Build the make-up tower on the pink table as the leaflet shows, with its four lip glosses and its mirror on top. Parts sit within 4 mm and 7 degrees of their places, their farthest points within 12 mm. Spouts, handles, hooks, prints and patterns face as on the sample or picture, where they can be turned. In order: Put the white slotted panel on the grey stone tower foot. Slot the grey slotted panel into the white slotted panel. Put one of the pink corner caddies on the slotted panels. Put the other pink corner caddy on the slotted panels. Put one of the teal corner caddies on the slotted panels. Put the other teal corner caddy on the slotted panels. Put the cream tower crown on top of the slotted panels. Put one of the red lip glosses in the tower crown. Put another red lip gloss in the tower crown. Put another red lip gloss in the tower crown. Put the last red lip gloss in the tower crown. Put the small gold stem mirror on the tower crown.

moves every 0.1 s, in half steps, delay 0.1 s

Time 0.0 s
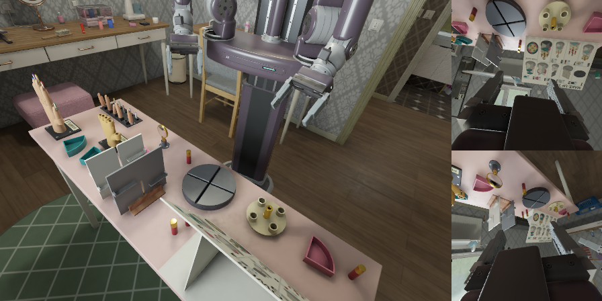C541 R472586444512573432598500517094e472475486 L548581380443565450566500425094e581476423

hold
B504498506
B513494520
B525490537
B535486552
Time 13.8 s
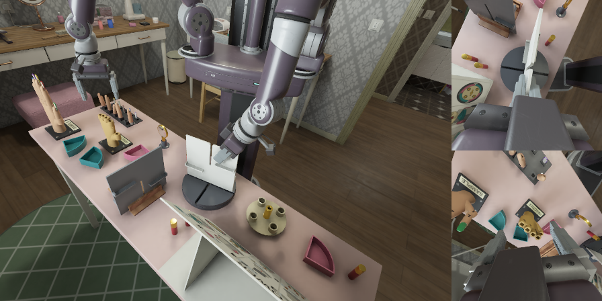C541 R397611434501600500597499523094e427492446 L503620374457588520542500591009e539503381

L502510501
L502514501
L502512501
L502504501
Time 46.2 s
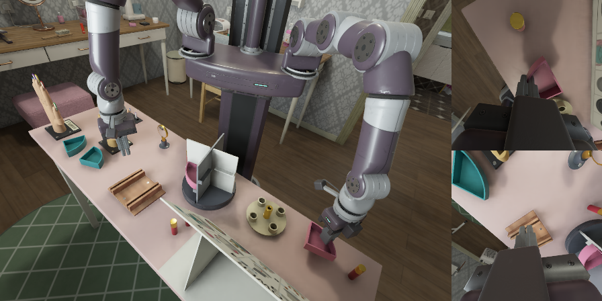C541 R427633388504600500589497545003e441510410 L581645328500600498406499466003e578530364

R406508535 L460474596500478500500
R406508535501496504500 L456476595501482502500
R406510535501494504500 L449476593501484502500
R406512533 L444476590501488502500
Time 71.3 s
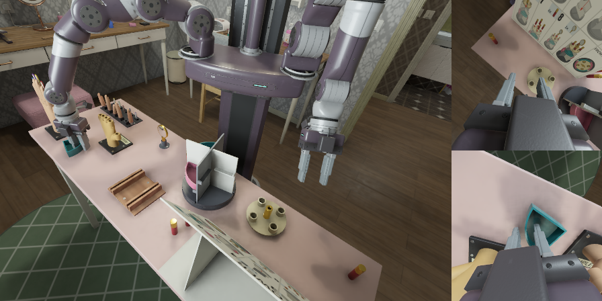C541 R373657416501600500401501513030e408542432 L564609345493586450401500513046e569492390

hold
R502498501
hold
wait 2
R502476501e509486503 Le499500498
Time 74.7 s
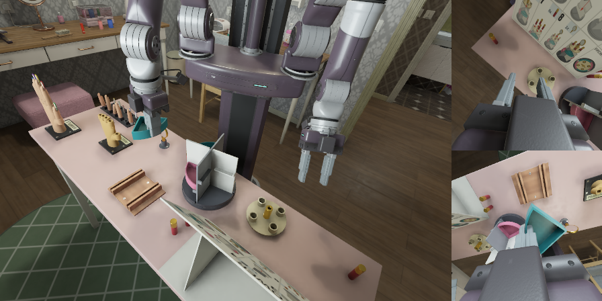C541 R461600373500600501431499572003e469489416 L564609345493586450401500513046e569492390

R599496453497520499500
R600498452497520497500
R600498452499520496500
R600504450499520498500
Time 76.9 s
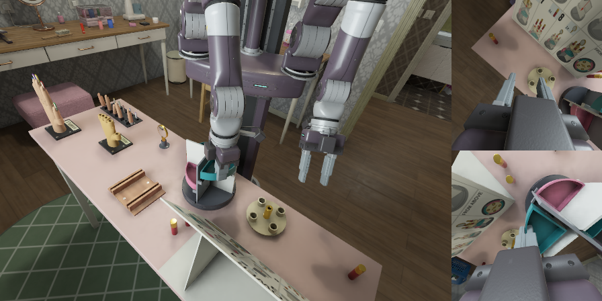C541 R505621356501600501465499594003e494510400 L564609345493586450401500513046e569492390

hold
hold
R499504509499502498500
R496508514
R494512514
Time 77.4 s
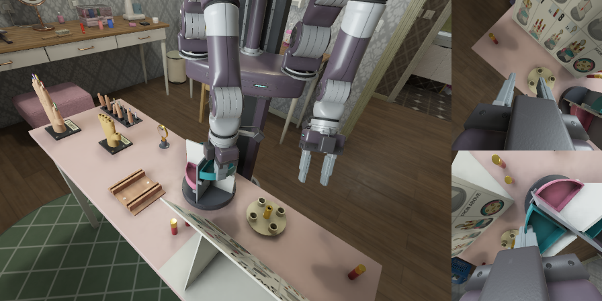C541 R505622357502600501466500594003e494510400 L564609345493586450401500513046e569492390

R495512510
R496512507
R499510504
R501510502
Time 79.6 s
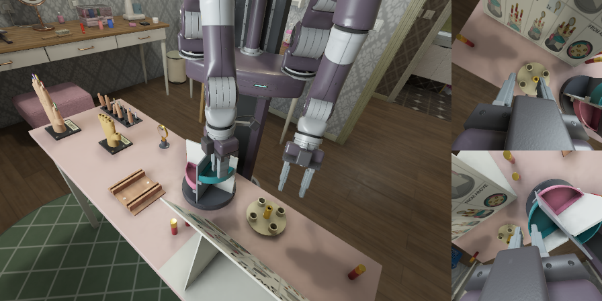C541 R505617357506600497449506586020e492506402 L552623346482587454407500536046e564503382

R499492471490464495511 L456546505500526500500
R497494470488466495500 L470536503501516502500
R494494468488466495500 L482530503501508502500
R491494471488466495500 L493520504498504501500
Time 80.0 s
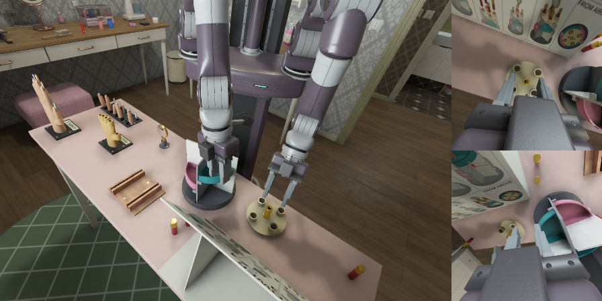C541 R505615350512599492428514568031e490507401 L543632346475587457413500550046e560513377

R487494473487464498500 L499510502
R484494476485464498500 L501504502
R483494478485466498500 L501500502
R481496481485466498500
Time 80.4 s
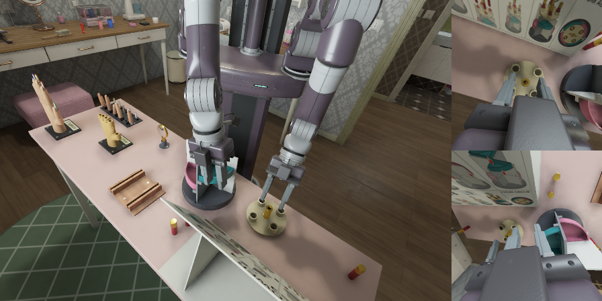C541 R502615344517598486414522546031e486508400 L543635346474586457414500551046e559516375

R478498482485466498500
R477498486484466501500
R474498489484466501500
R473500494484466501500
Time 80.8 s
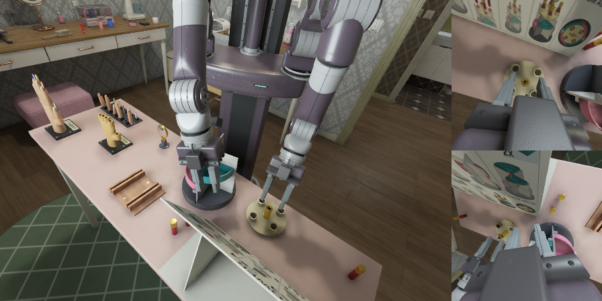C541 R497614340522596480406526520031e482509400 L543635346474586457414500551046e559516375

R474502496482466503500
R475504499482468503500
R475506501482468503500
R478508503484472503500
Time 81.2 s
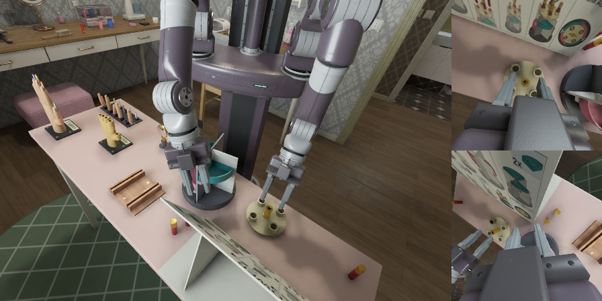C541 R492615338526593474404526493031e478511401 L543635346474586457414500551046e559516375

R482508503487476504500
R489506504489482504500
R493502504492488502500
R497500503
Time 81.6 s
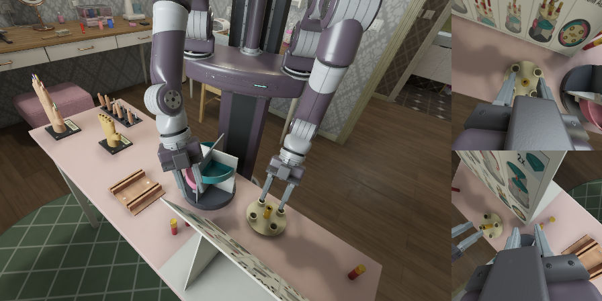C541 R489617339529591470406522476031e475513403 L543635346474586457414500551046e559516375

hold
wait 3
L499498503
L497498503
hold
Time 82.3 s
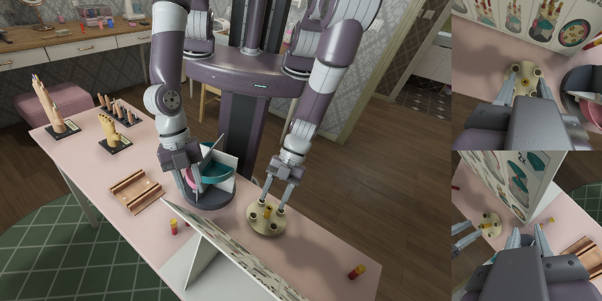C541 R488617339529591470406522474031e474513403 L543635346474586457414500551046e559516375

hold
hold
L501512502
L501528502
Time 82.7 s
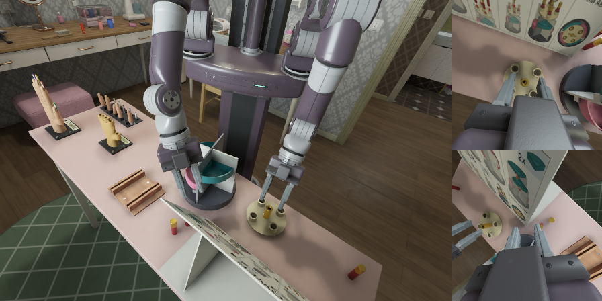C541 R488617339529591470406522474031e474513403 L543635346474586457414500551046e559516375

L501540502
L501542502
L501536502
L501528502
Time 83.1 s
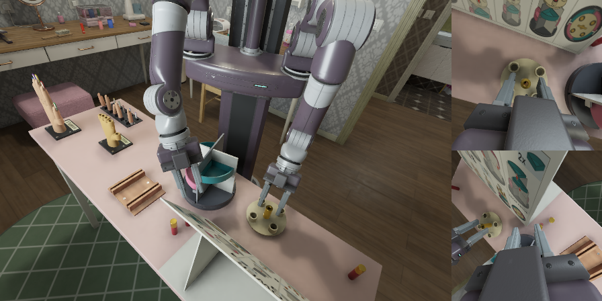C541 R488617339529591470406522474031e474513403 L543644346474586457414500551046e559524373

L499518502
L499510504
L501504502
L501500502
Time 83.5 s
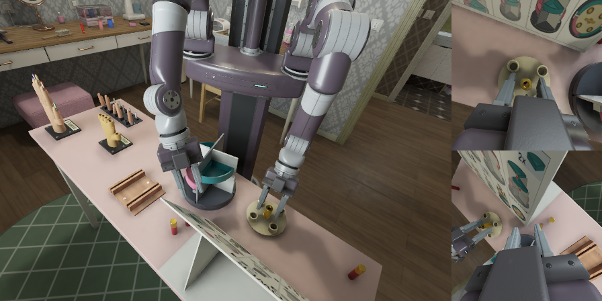C541 R488617339529591470406522474031e474513403 L543648346474586457414500551046e558529372

hold
L499498502500500500460
L499498502500500500460
L501498502500500500465
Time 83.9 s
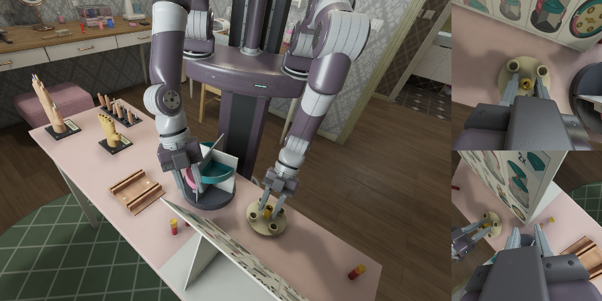C541 R488617339529591470406522474031e474513403 L543648346474586457414500551022e558529372

hold
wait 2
R497502503496494501500 L499476503
R491504505490488503500 L499450503
R487506506487482504500 L492424507499498496500
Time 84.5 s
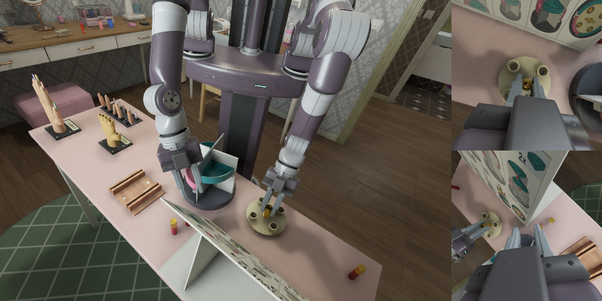C541 R488618339529591470406521472031e474514403 L543646346474586457414500551021e558528372

R485512507487478504500 L485406511498496492500
R487516506485474505500 L478398515500494492500
R489520505483474505500 L472394519500494494500
R492522502481474506500 L470392520499496496500
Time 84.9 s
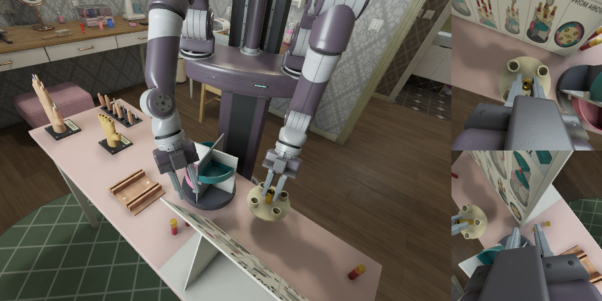C541 R486621339532588466412515456031e472517405 L540628348479587456413504549021e554509380

R497526503481476508500 L469394520499496498500
R499538502483480507500 L460398525501498504500
R499548502487484506500 L449406532503498510500
R499546502493490504500 L432430544507498515500
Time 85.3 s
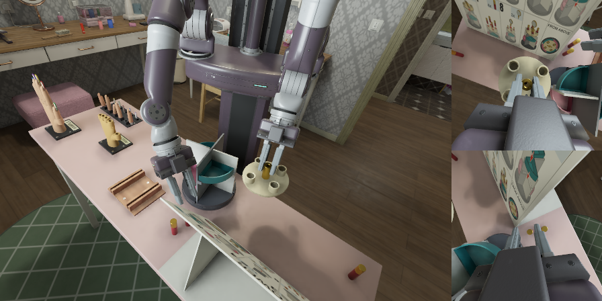C541 R485627340535585460420504440031e470525408 L533606353482588455411505546021e552489397

R500534500 L418456554507496517500
R500522500 L418478553503496510500
R501510502 L431492546499494503500
R499504504 L446500535495496497500
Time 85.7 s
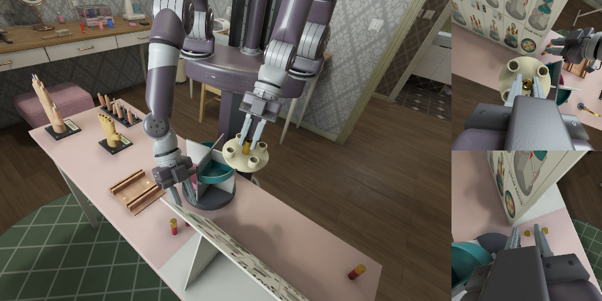C541 R484635339535585460423501436031e470533407 L518596363476587458410496543021e548482409

L464504526494498495500
R500498500 L479504515497500497500
L488504508
L495502504500502500500
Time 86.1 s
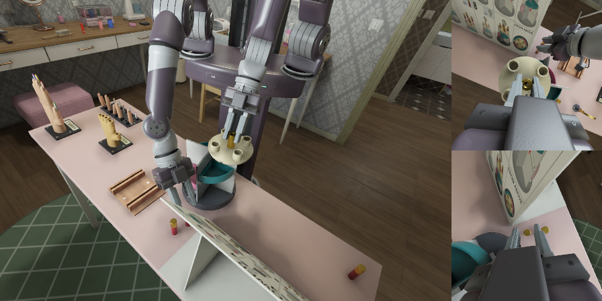C541 R484636340535584459423501436031e470533407 L510597369479587455409499541021e540483412

hold
hold
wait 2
R502498501
hold
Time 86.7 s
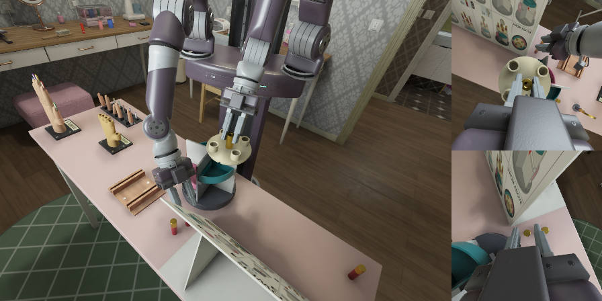C541 R484636340535585459423501436031e470533407 L509598369478587455409499542021e539483412

R503498501
hold
hold
L483498512
L462500520500498500500
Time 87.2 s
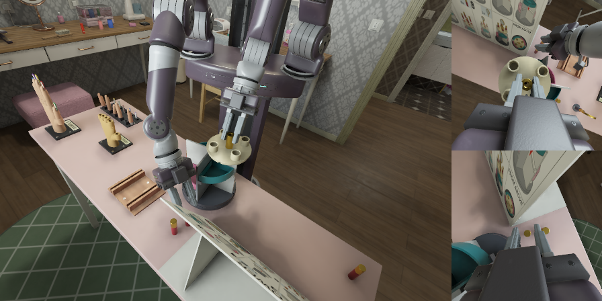C541 R485636339535585459423501436031e470533407 L509598369479587455409499542021e539483412

L453502525
L453502523
L464502519
L477504513
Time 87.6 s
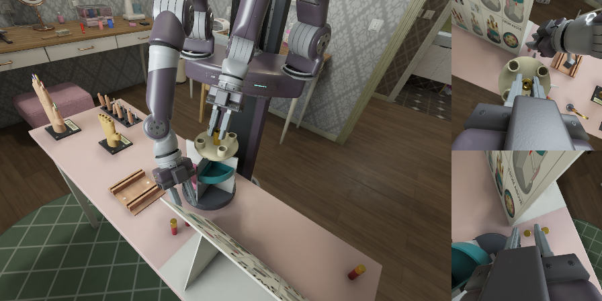C541 R484636339535585459423501436031e470533407 L499599374479587455409500541021e533484414

L490506507
L497506503
L501506502
L502508501
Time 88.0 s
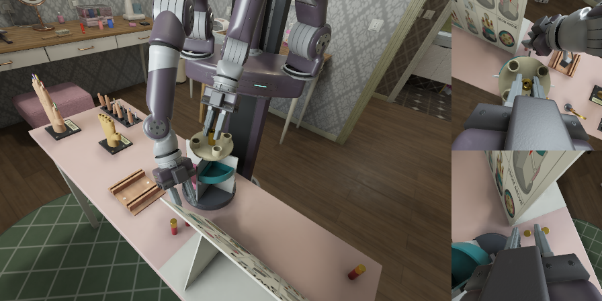C541 R485636339535585459423501436031e470533407 L496600375479587455409499541021e530486415

L502508501
L503510503
L503510503
L501510504
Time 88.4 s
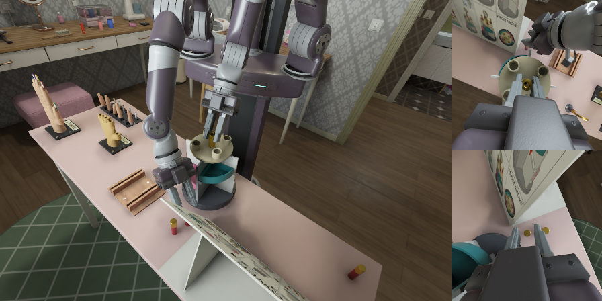C541 R485636339535585459423501436031e470533407 L497603375479587455409499541021e528488414

hold
hold
L503500503
hold
hold
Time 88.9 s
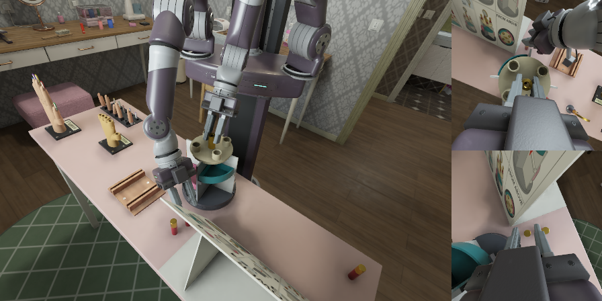C541 R485636339535584459423501436031e470533407 L497604375479586454409500541021e527489413

L501502502500500500523
hold
L501500502
hold
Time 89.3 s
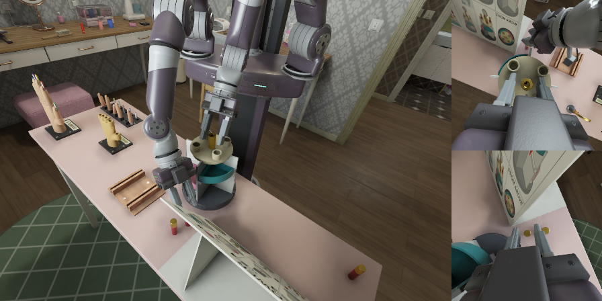C541 R485636339535585459423501436031e470533407 L497604375479586454409500542044e527489413

hold
hold
R503512503500504500500 L502476501
R503528503500506500500 L504454499500498500500
R503538503500506500500 L519444492500488500500
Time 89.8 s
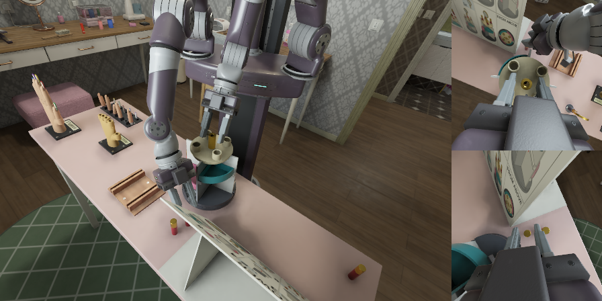C541 R485638340534585459422501438031e470534407 L497601375479586454409500541044e528488414

R503538503 L536446481500480500500
R503534503 L563470466500474500500
R502528501 L584496453500472500500
R501518502 L591516449500470500500
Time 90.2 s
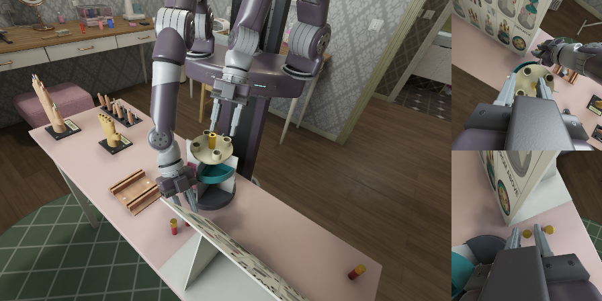C541 R485646340533585458421501439031e471541406 L506593369485587452404499527044e536480416

R501510502501502502469 L593526448499470498500
R501504502 L590532451499472498500
R501500502500500500500 L590536453499472498500
L590538453499472498500
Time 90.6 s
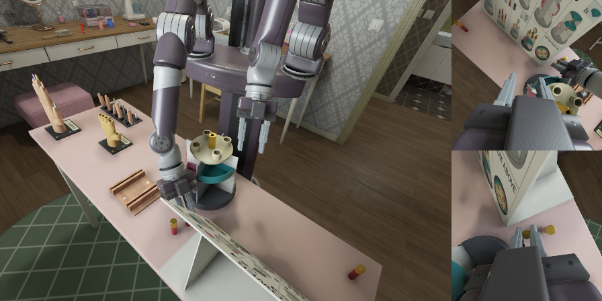C541 R485648340532585458420501440017e471544406 L525599358496587451400499507044e542483407

L586536455497472499500
R503500501 L577532459498474501500
L567528467500478500500
L551520474499484498500
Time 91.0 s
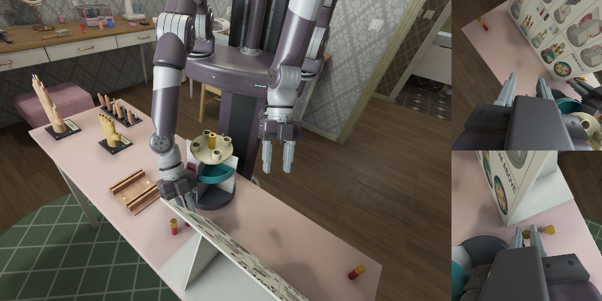C541 R485648340533585458420501439017e471544406 L542606348505587451401499488044e547489396

L536516482497488499500
L522510491
L513504496500496500500
hold
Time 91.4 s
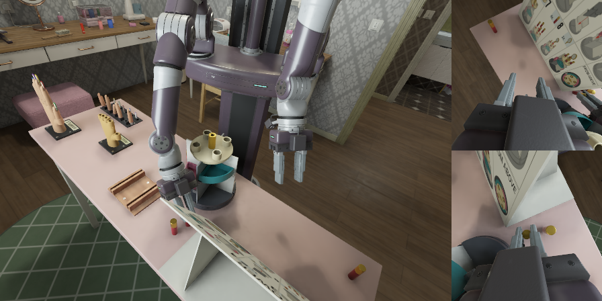C541 R485648340533585458420501439017e471544406 L549609345509586451402499481044e550493391

hold
hold
R501478502
R501452502
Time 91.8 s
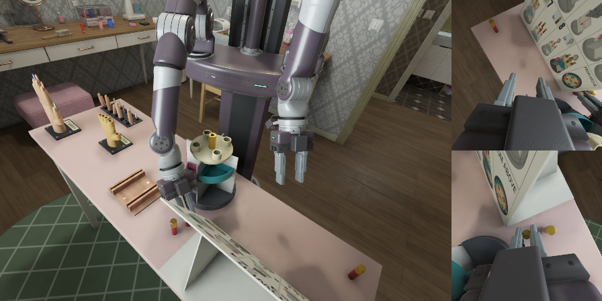C541 R485647340533585458420501440017e471543406 L549609344509587451402499480044e551493391

R501424502 L501498502
R501408504
R504396507500500500500e504408511 Le499498498
R507392510500502500500
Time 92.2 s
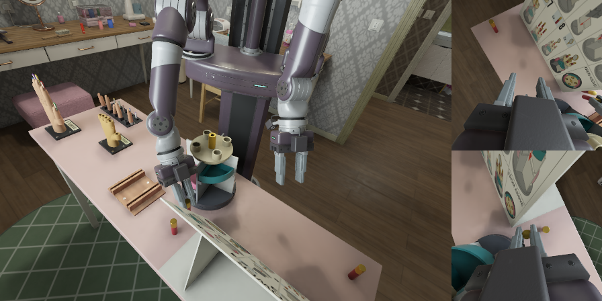C541 R485632340532585458420501440017e471532408 L549609344509587451402499480044e551493391

R515394521
R521396529502502499500
R528398537502504499500
R533404544
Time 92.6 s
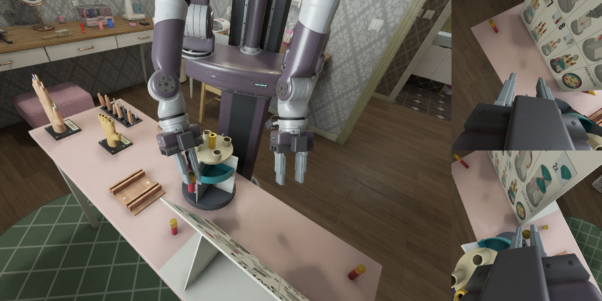C541 R488609344531585457419500442017e474512415 L549609344509587451402499480044e551493391

R540414555500502500500
R547426565500504500500
R549448564
R543468558502502499500e516458539 Le501500502
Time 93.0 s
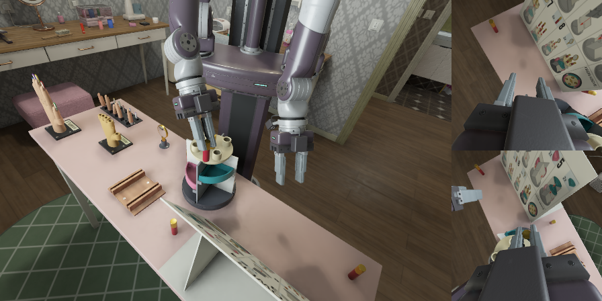C541 R497593356529585455417500444017e478496429 L549609345509587451402499480044e551493391

R533490544e513476521
R521506529e509494510
R511512515e504504501
R502510508e503504495
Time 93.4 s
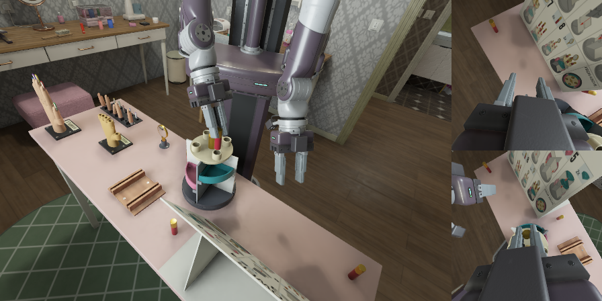C541 R503592364529585456417500445017e481490436 L549609344509587451402499480044e551493391

Re501504496
R501500502
hold
hold
R501506502
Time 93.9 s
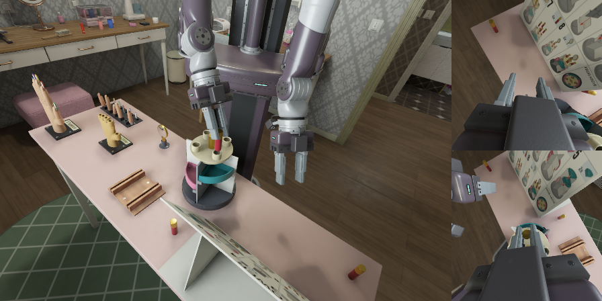C541 R503593364529585456417500445017e481491435 L549609344509587451402499480044e551493391

R499512503501500502500
R499512503
R501510502
R501510502 L501498502
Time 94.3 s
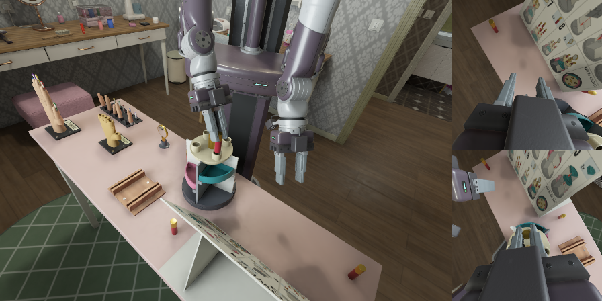C541 R503595364529585457417500445017e481492434 L549609344509587451402499480044e551493391

R501510502
R499514502
R501516502
R501518502
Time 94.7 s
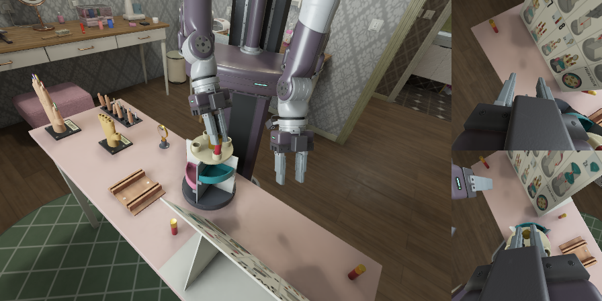C541 R503598364529585457417500445017e482495434 L549609345509587451402499480044e551493391

R501516502
hold
R499502504
hold
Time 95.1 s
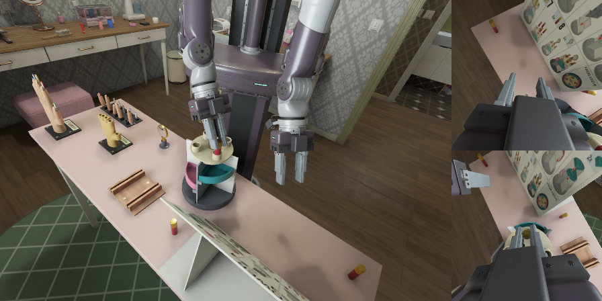C541 R503601364529585456417500445017e482498433 L549609345509587451402499480044e551493391

hold
R501502502502500499514
hold
hold
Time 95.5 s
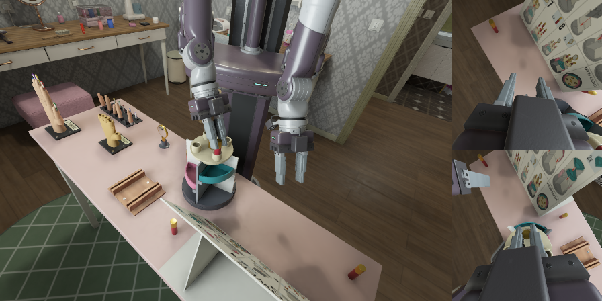C541 R503601364529585457417501445031e482498433 L549609344509587451402499480044e551493391

hold
R499498504
hold
hold
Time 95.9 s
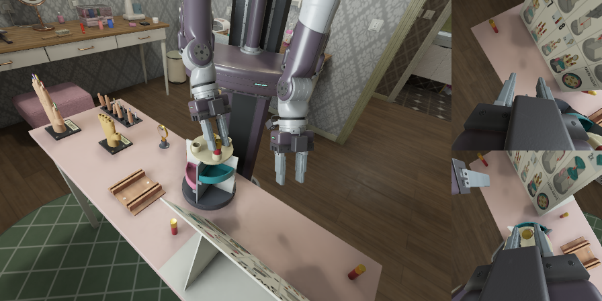C541 R503601364529585457417501445031e482498433 L549609344509587451402499480044e551493391

hold
R501478502 L515506489
R500456500 L532512475
R491444490500502500500e496450495 L547520462e517510488
R480446475 L559524453498500501500
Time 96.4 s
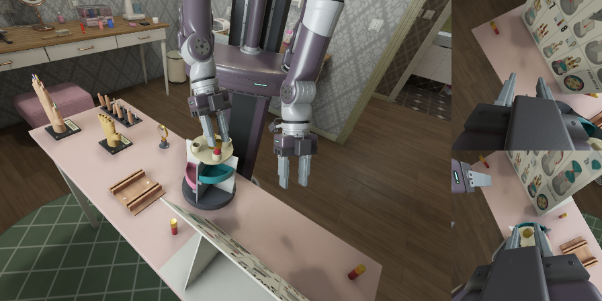C541 R503597364529585457417500445031e481494434 L552611342509587451402499481044e553495389

R461476455500504500500 L567528446
R448512439 L571530445
R441538432498504501500 L570530443497500499500
R443550436498504501500 L572530442496500499500
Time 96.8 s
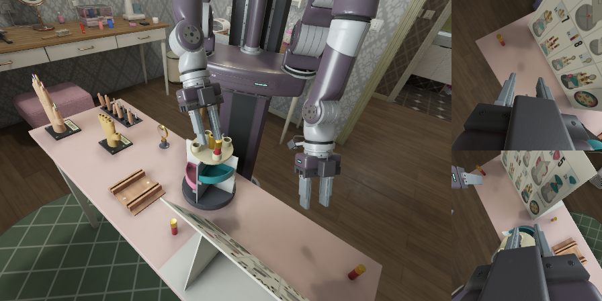C541 R496592355528585456415501447031e478491427 L566617330509587451402499481044e563502382

R447558443498504499500 L572528442496500499500
R450564446497504499500 L573528444496500499500
R453568450498504501500 L570528443495500497500
R456572453498504501500 L568528443
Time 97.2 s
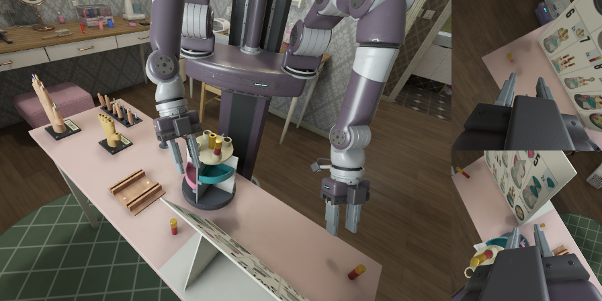C541 R485604342528585456414501448031e473503414 L581624317509585449402499481044e574512376

R465580461498506501500 L562526450496500499500
R472586471496506501500 L552524459496500499500
R483580486496504499500 L534522475
R493570496 L519520488498498499500
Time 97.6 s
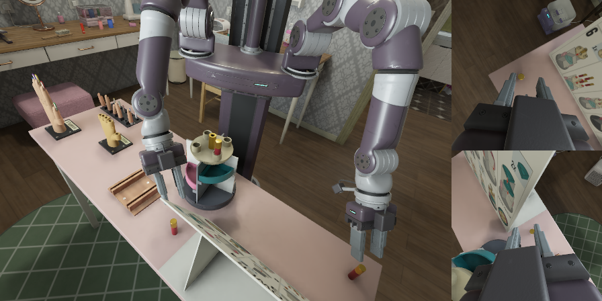C541 R477621333527585454413501451031e468520405 L594630306510584447402499481044e583522372

R496554501498502501500 L507516496
R499538502 L500510500
R499524502
R499514504
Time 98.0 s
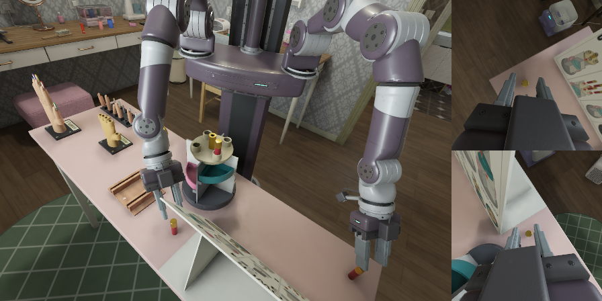C541 R476634332526584453412501452031e468531403 L597634304510584446402500480044e584527371

hold
R501500502
hold
hold
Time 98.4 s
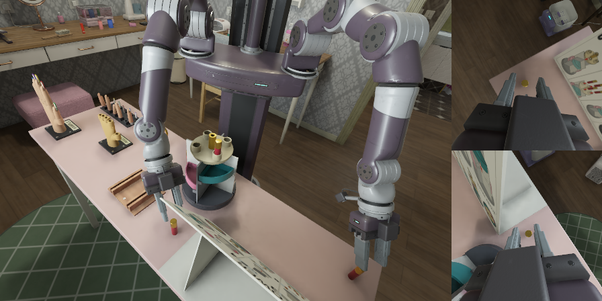C541 R476636332526584453412501452031e468533403 L597634304510584446402500480044e584527371

R499498502 L501512502
L499528502
L499538502
L499538503
